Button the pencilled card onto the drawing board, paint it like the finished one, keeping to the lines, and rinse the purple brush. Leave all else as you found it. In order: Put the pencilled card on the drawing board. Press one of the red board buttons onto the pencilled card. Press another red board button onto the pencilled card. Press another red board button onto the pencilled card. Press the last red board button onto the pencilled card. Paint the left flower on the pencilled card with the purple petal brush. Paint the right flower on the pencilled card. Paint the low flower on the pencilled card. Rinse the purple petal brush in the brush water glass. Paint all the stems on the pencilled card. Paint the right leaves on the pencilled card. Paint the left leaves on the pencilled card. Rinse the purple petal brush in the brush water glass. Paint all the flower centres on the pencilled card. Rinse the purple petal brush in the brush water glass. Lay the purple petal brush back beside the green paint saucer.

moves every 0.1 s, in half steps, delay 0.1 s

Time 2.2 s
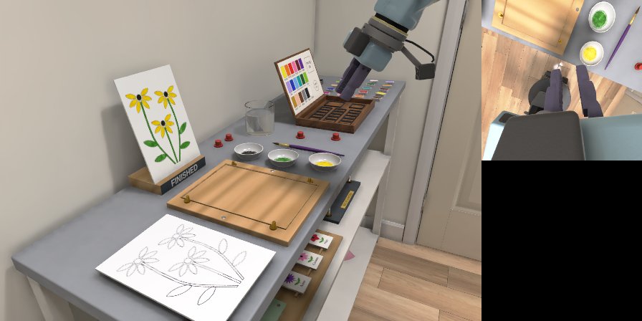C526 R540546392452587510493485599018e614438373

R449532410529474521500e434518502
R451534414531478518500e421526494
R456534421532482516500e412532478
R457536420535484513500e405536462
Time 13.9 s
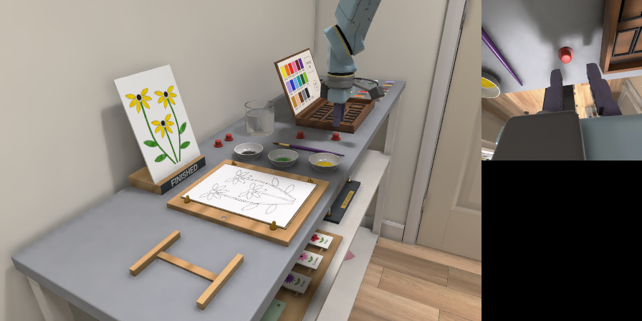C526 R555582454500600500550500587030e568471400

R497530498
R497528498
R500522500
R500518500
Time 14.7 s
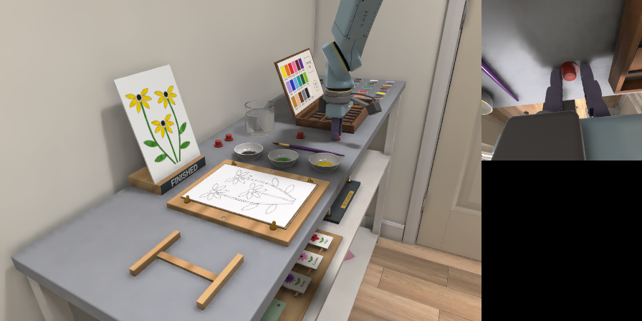C526 R555590454500600500550500587015e566475403

hold
hold
hold
R500492500
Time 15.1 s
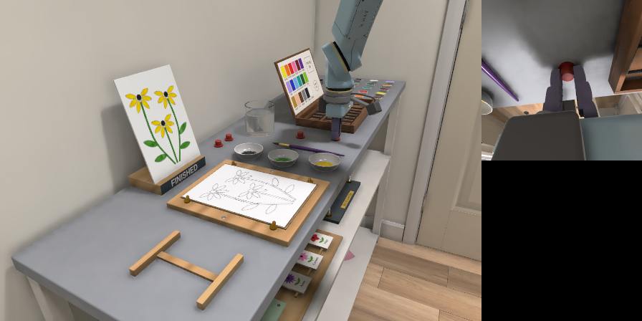C526 R555590454500600500550500587014e566475403

R498480496
R491466480
R481460459
R466462431
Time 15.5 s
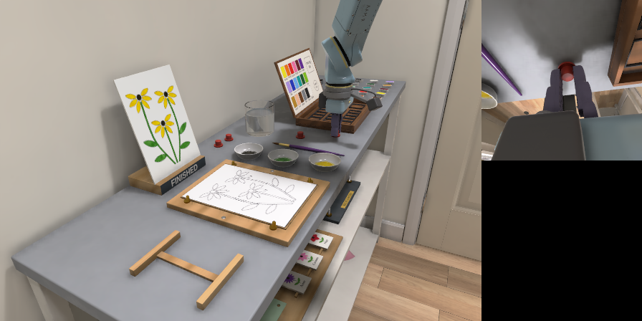C526 R554586452500600500550500587014e567473401

R456470410e488472419
R449478395e486478412
R446484389e488480411
R445490386e490486412
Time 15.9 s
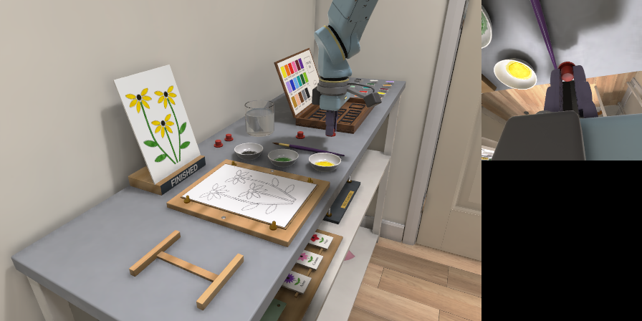C526 R546579434500600500550500587014e565466384

R445496386e489492414
R447504387e488500419
R448510392e487506425
R458516413e486512441
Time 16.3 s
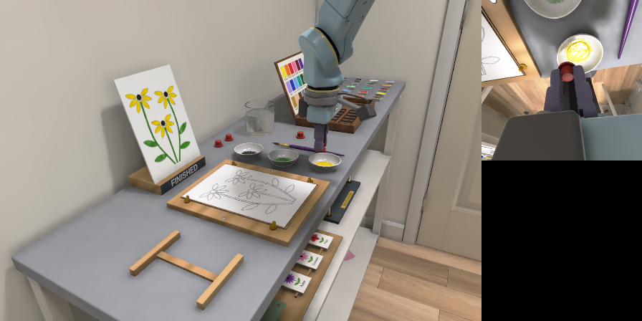C526 R534578409500600500550500587014e563464365

R469520437
R482518465
R493514486
hold
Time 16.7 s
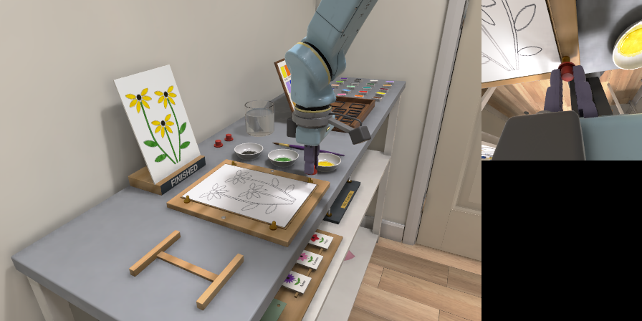C526 R528581394500600500550500587014e561467356

hold
R500500500
hold
hold
R500504500
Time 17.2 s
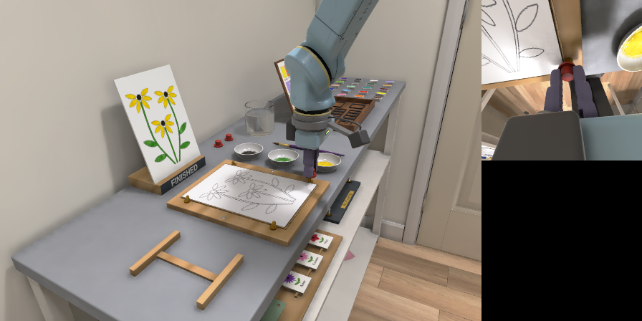C526 R528582394500600500550500587014e560467356

R500510500
R500516500
R500520500
R500522500
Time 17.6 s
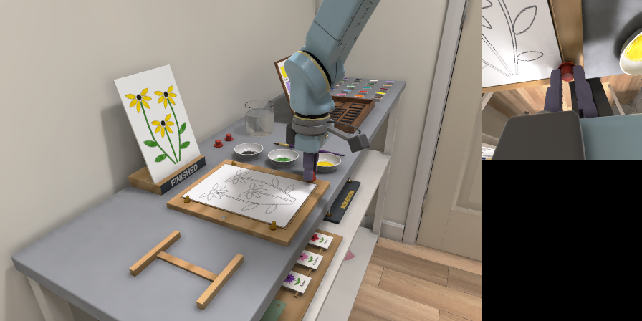C526 R528585394500600500550500587014e559468356

R500524500
R500528500
R500534500498500499500
hold
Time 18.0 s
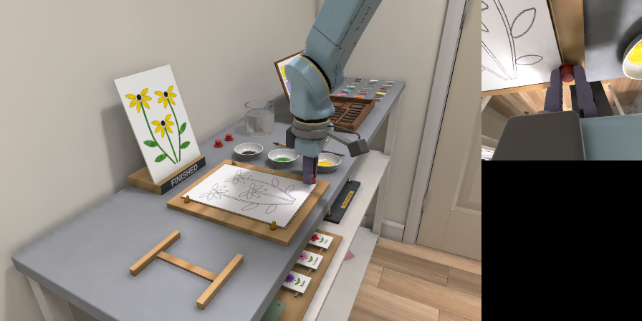C526 R527586394500600501550500587014e558470357

hold
R501522498
R501514498
R500504500
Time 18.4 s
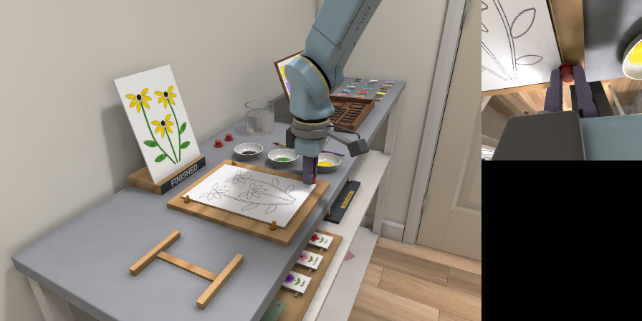C526 R527586394500600500550500587014e558470357

R500496500
R500494500
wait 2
R500500500
hold
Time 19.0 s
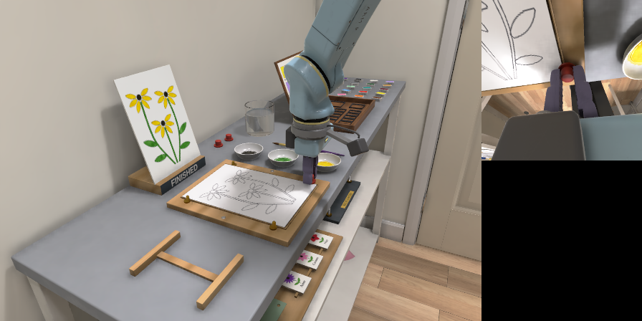C526 R527586394500600500550500587014e558469357

hold
hold
R500498500500500500510
R501496498
R501496498500500500512
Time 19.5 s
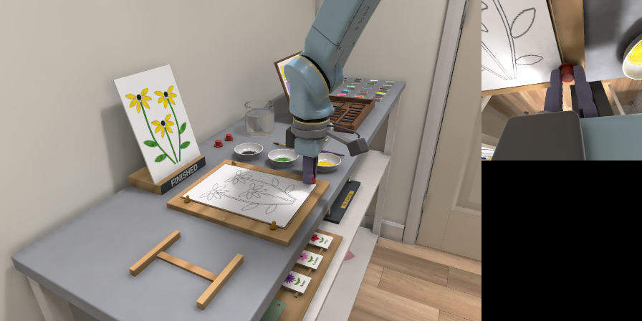C526 R527586394500600500550500587017e558469357

hold
R500498500
R500490500
R499480509
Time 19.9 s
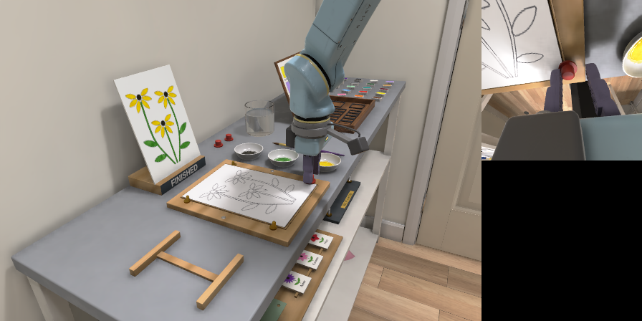C526 R528585394500600500550500587029e559468357

R501470527
R506466557
R510470583
R512480603500502500500
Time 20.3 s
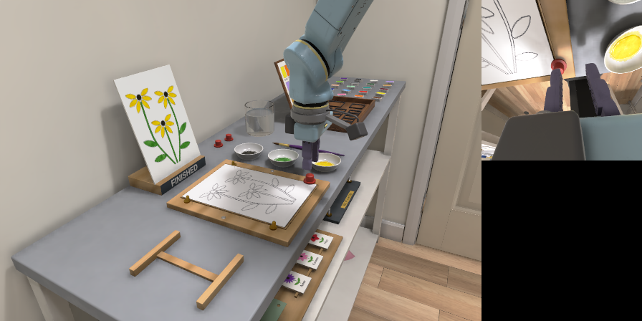C526 R528579402500600500550500587029e561466363

R513488613
R513492616e493522569
R514498619
R514502619500502500500
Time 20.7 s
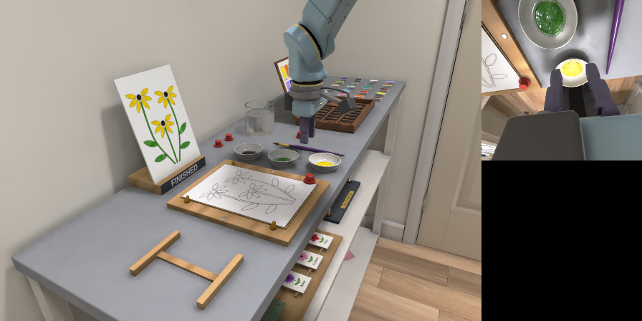C526 R530576426500600499551500586029e560470378

R514508619
R512512610
R510516595
R509518575500502500500
